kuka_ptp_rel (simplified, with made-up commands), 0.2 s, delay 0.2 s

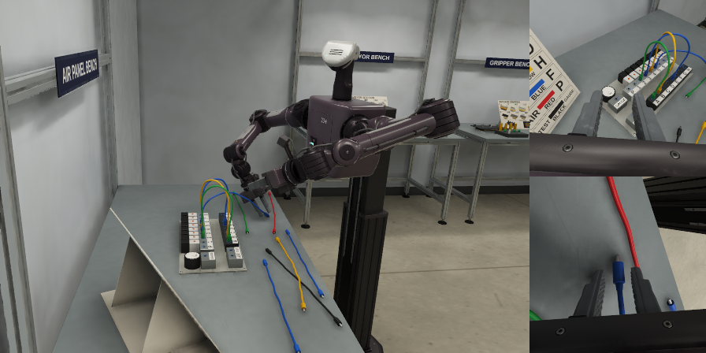R joints 47 70 -77 116 -76 9 78, 244 -218 29, -42 36 -83, -67 50 55, 29. L joints 13 113 -26 110 -4 47 -95, 498 310 346, 44 -76 -47, -87 -50 0, 33. Torso joints 769. Base. Camera 947 1416 742, -37 -88 -30, -93 38 5

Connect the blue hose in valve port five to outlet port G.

R: PTP_REL {A1 -0.11, A2 -0.13, A3 -0.08, A4 -0.15, A5 0.09, A6 -0.10, A7 -0.06}
